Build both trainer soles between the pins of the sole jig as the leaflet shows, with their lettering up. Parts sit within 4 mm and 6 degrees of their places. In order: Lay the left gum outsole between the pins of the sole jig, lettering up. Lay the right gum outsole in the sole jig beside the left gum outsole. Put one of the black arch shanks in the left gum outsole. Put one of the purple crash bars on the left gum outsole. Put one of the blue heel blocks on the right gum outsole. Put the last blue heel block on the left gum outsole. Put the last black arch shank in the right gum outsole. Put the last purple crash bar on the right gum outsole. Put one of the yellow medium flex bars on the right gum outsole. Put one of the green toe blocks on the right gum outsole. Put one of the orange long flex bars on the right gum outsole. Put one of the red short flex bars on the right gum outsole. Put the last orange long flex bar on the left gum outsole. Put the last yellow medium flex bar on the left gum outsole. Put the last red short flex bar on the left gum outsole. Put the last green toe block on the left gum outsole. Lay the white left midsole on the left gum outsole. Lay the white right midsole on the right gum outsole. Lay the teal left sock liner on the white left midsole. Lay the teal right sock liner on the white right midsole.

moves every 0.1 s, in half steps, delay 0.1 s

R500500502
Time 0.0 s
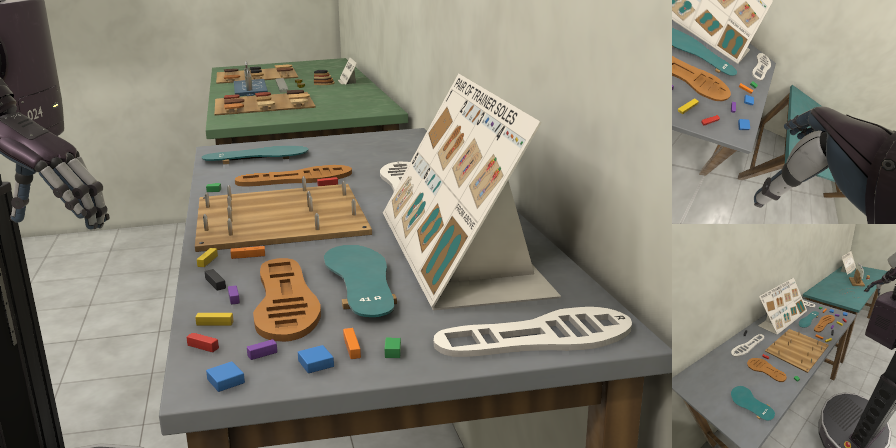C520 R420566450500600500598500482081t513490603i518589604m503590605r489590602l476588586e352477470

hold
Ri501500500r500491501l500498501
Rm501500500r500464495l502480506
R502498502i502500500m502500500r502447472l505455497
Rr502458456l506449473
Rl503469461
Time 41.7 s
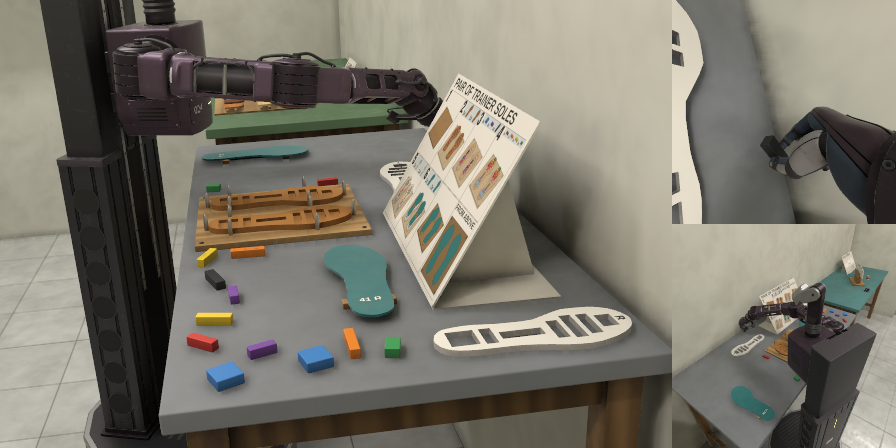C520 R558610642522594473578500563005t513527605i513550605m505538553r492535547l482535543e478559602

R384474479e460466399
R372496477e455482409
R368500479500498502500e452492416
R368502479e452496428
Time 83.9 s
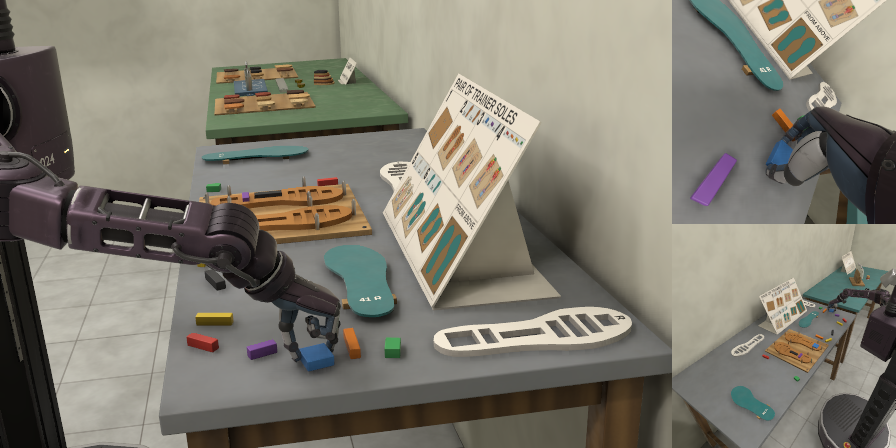C520 R487620469500600500592500539019t513517605i512560605m506536554r492533550l482533545e401563462

R482420556500486500500
R469440586502480500500
R462470610502474502500e489478492
R460488622502470502500t500513497m500501499r499501499l500501500
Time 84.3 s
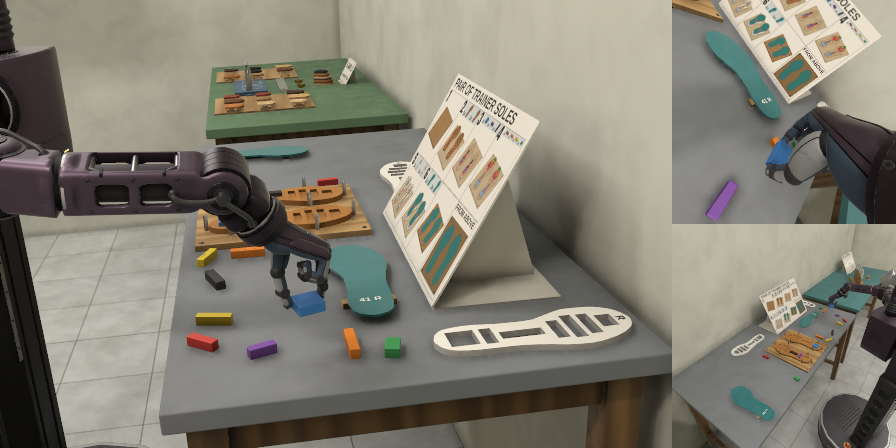C520 R483606480500600501588500548019t513517605i512561605m506537553r492534548l482534543e398556459

R460492625504470503500
R458492625504470503500
R458492625504470503500
R458492625504470503500e531492521
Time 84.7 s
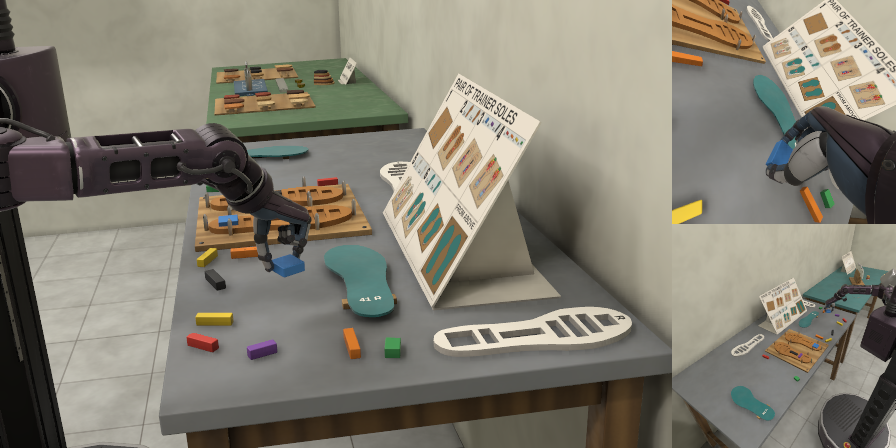C520 R475603505498600502576500565020t513517605i512561605m506538553r491535547l482535543e400554460

R460492625502470502500
R460490624502468502500
R460492622504470503500
R458496623504470503500
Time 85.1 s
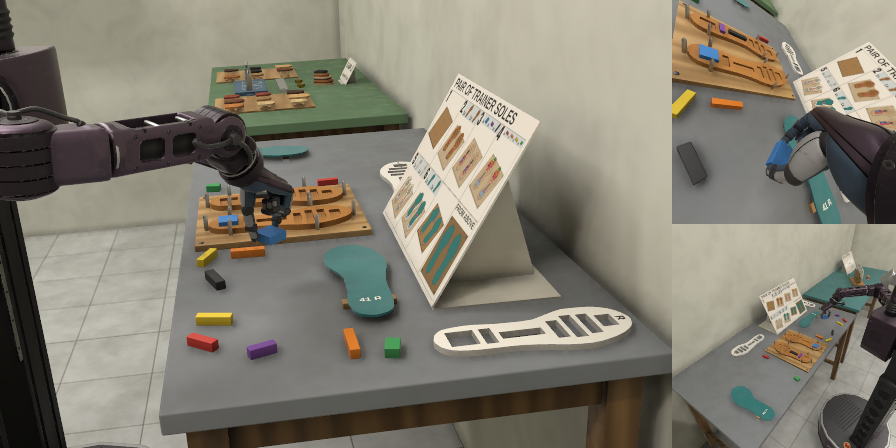C520 R466602532496600502559501581020t513517605i512560605m506538553r491535547l482535543e408553466

R458500625502470502500r500501499e556494557
R460502622502470502500
R460506622502472502500
R458506621502472502500
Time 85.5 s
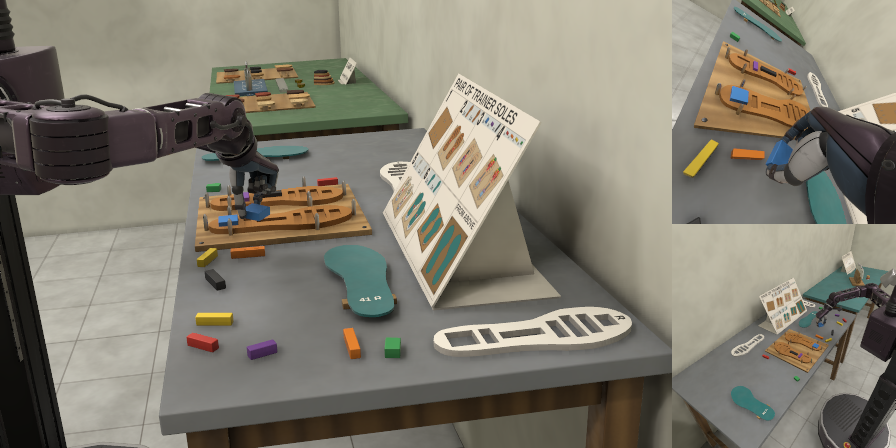C520 R458602558494600502539500592020t513517605i512560605m506538553r491536547l482535543e420553478

R458506623502470502500
R460506624502470500500e545504595
R458508623502470502500
R458506621502472502500
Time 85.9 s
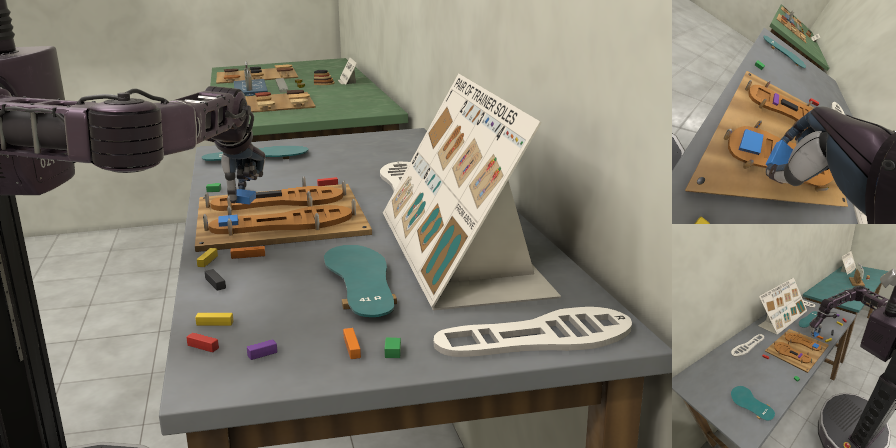C520 R449603584492600501519500598020t513517605i512560605m506538553r491536547l482535543e431554497

R458506623502470502500
R460510622500470502500
R461512614500474500500
R470522584502480500500
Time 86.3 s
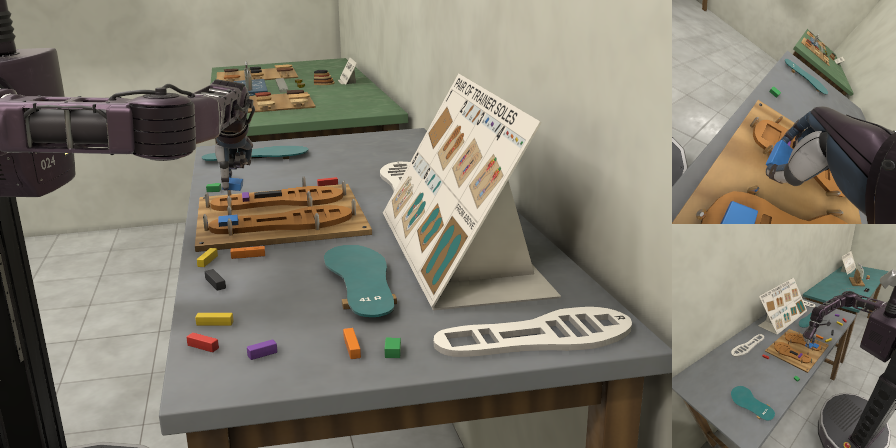C520 R441605610490599499496500600020t513517605i512560605m506538553r491536547l482535543e436558522

R483532548502488500500
R493524519
R497508504
hold
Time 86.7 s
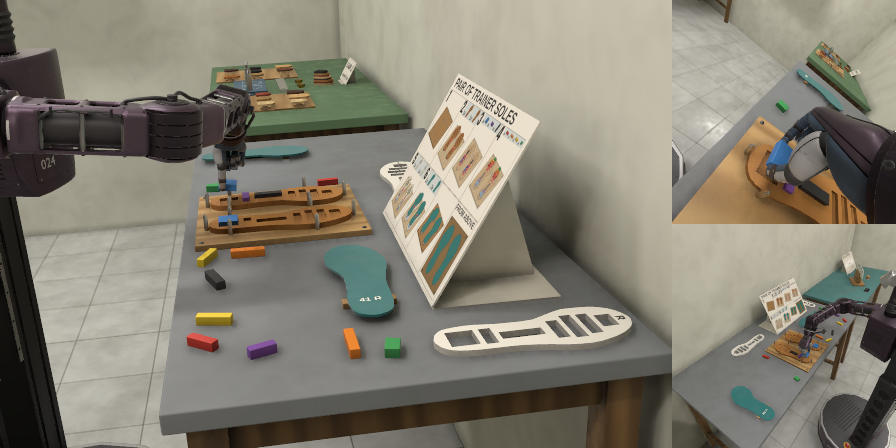C520 R437610622489599499486500599020t513517605i512560605m506538553r491536547l482535543e435563535

hold
hold
hold
R498500498
hold
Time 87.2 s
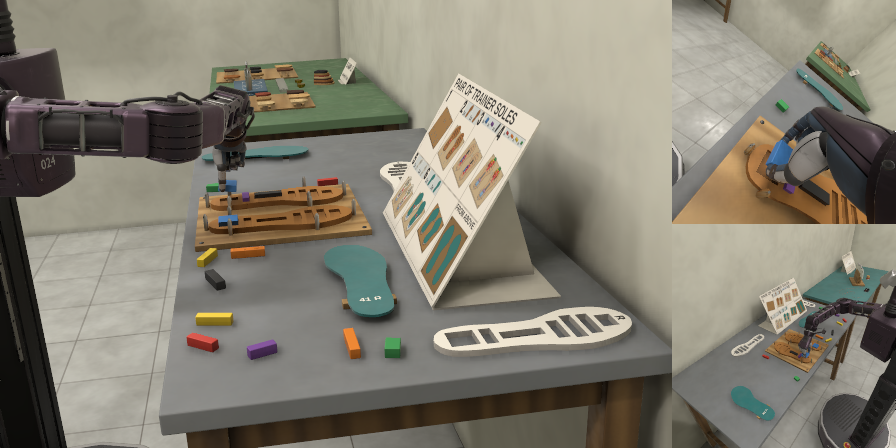C520 R437610622489599499486500599020t513517605i512560605m506538553r491536547l482535543e435563535

R500500498
hold
hold
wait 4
R496510501492498497500
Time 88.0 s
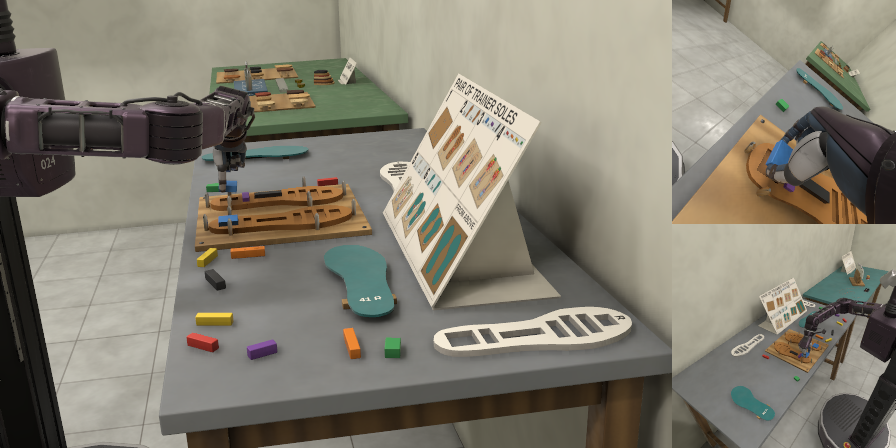C520 R437610622489599499486500599020t513517605i512560605m506538553r491536547l482535543e435563535

R494520501484494496500e494506525
R496522501e493520519
R498520502e495522507
R498514500498500498500e497514504
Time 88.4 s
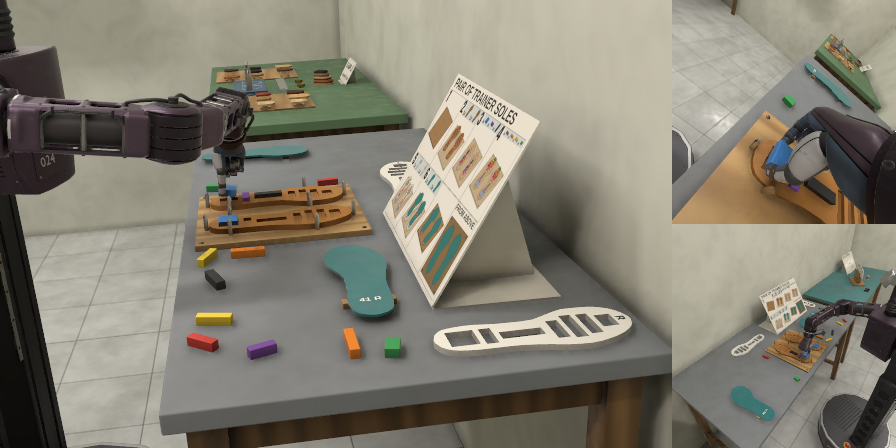C520 R436614622491599492484507598020t513517605i512560605m506538553r491536547l482535543e434565538

R498508500
R499504504
R503504505502500498500
R500504500510500489500
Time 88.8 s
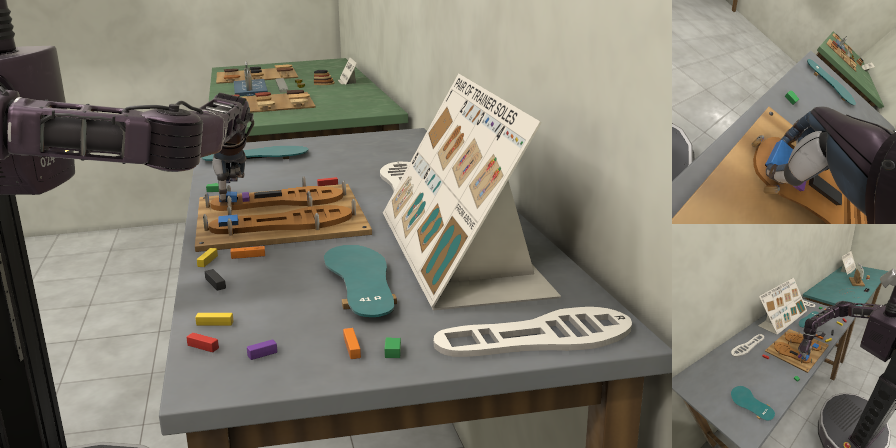C520 R437616622492599491484508598020t513517605i512560605m506538553r491536547l482535543e433567538

R495506495517500482500t500510498i502490498e501516464
R495502495514500486500t500504500i501497500
R496500497t500499500i500501500
Rt500497500i499503500
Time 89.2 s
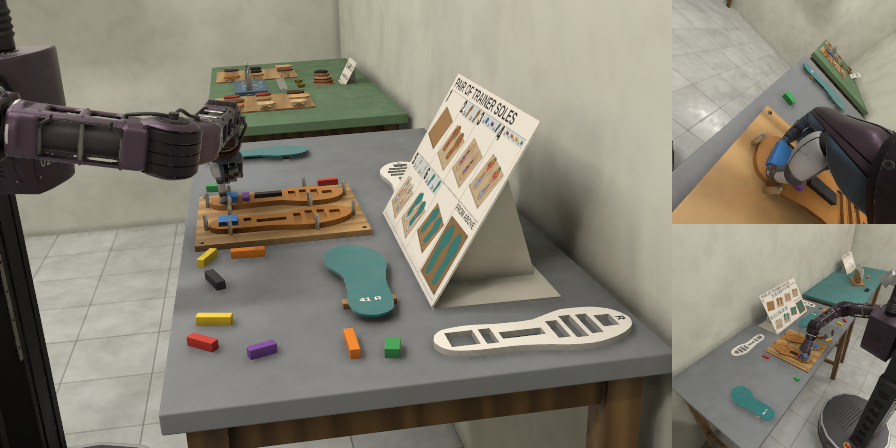C520 R437617622501600500484500599021t512517605i513561605m506538553r491536547l482535543e434569534

Rt500495500i499505500r500500501
Rt500493500i500508500m500499504r500498502l500500502
Rt500496500i500508500m500500505r500499505l500498504
Ri500504500m500500505r500499503l500499503
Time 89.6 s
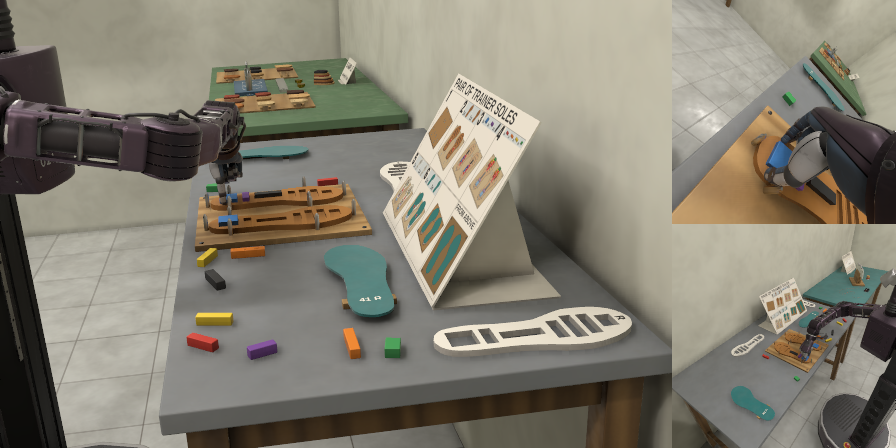C520 R436617622501600500484500599028t512512605i512566606m506538553r491535548l482535544e434570533

Ri501500500m500500505r500500505l501499504
Ri500498500l501499503
Ri500498500m500499503r500500504
Rm500499502r500500502l500500501
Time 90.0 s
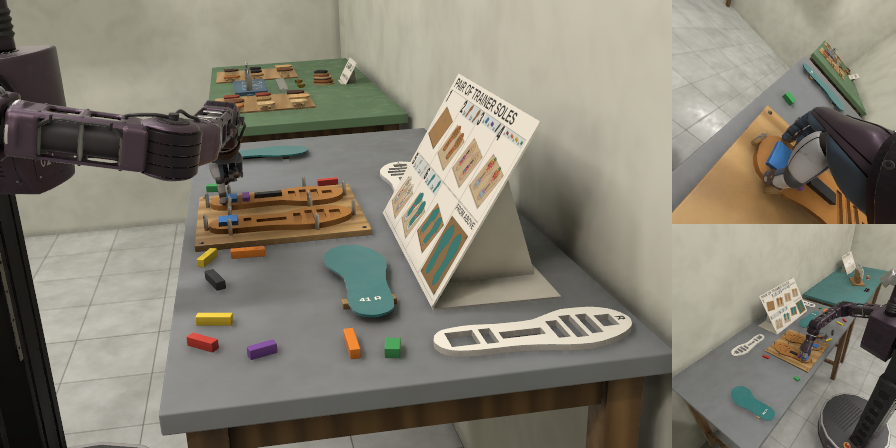C520 R436617622501600500484500599031t512510605i513570606m506537560r492534553l482533548e434569533

Rl500500501
hold
R498492500
R498480500t500494500i500506500
R501460494t500489500i500512500
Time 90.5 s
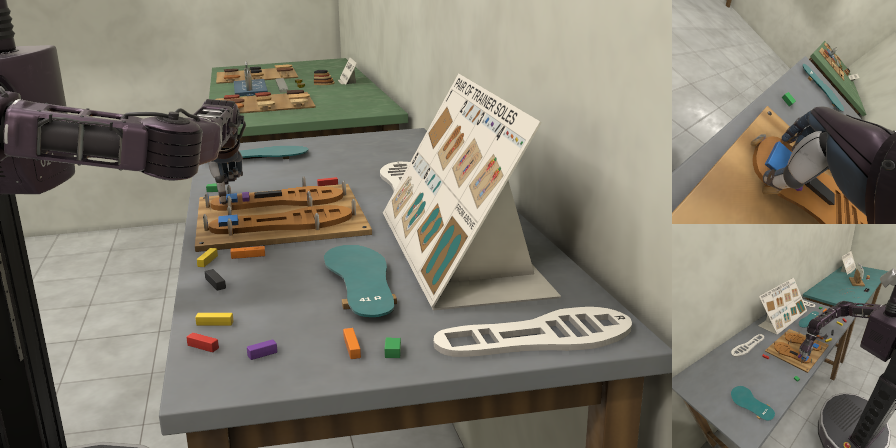C520 R436616622501600500484500599031t512509605i512569606m506536562r492534555l482533550e434569533

R501444480500498500500
R505450440500494500500
R511464398500488502500
R516476377500486502500
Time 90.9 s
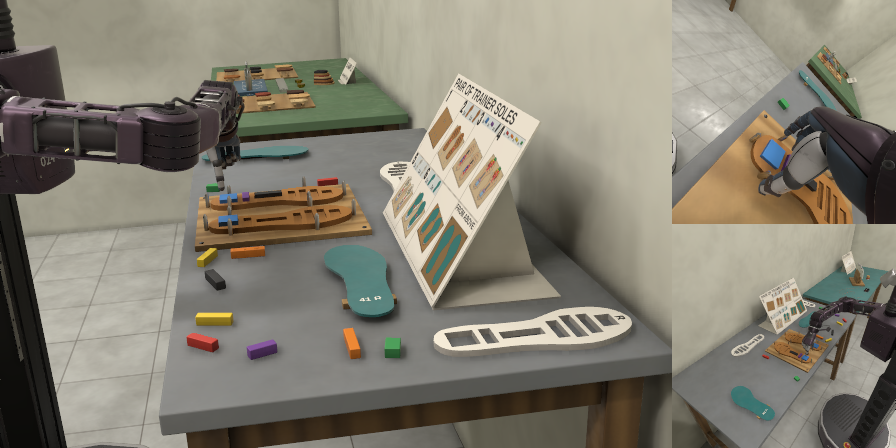C520 R437606613501600500481500598047t512499605i512580606m506536562r492534555l482533550e435564527

R515484371500486500500
R513490370498486500500e476496387
R512492372498486502500e469494394
R514496373498486502500
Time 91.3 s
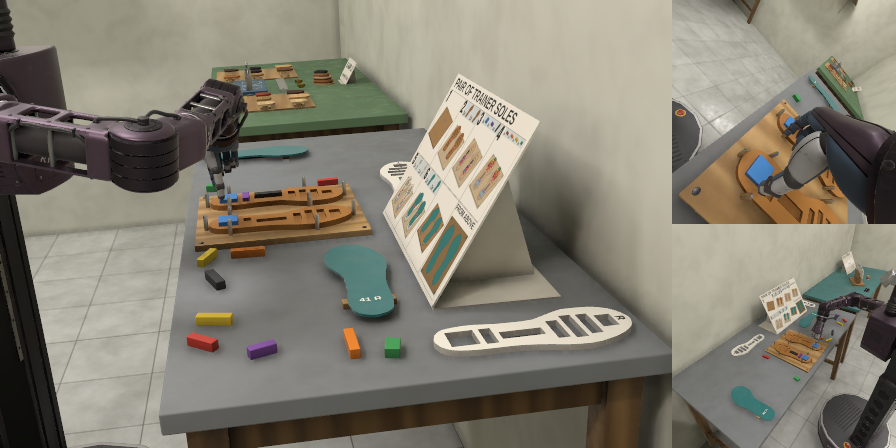C520 R441602586501600501471500596047t512499605i512580606m506536562r492534555l482533550e432564503

R514504373498484502500
R514510373498484502500e454486414
R515514371500486502500e451468418
R514514375500486502500e452460428
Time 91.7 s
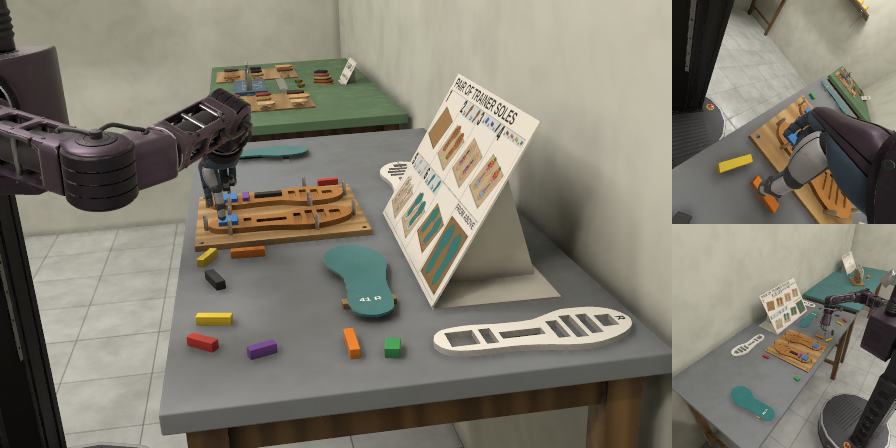C520 R444603558501600500461500592047t512499605i512580606m506536562r492534555l482533550e423563483

R513514383498486502500e459456446
R512516407498490500500e469466463
R507518436498494500500
R502514470498496500500e491490491
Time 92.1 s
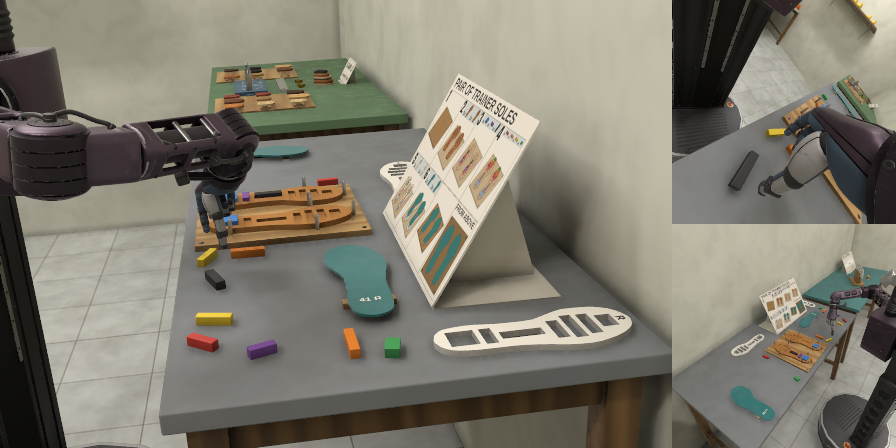C520 R446606535500600501454499589047t512499605i512580606m506536562r492534555l482533550e413555471

hold
hold
hold
hold
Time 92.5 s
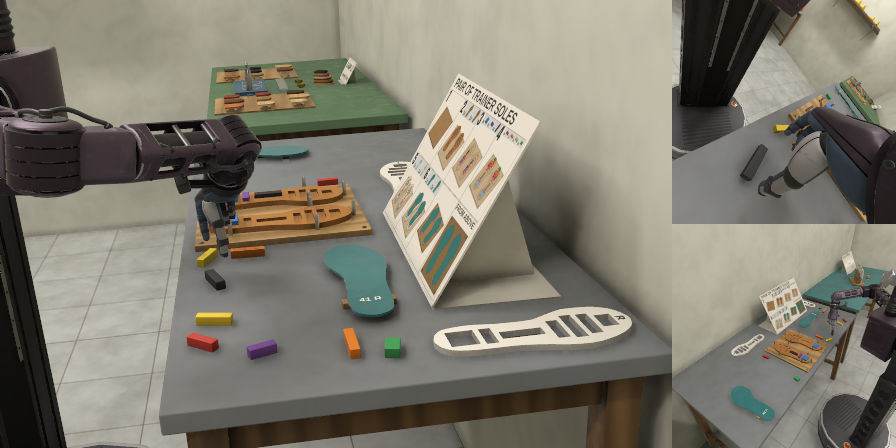C520 R446608533500600500453500588047t512499605i512580606m506536562r492534555l482533550e412554470

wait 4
R495514503t500499500i500501500
R492530503t501500500
R492546501t500505501i500495501r500500499l500500499
R494554499t501500500i500499500r500499500l501500500
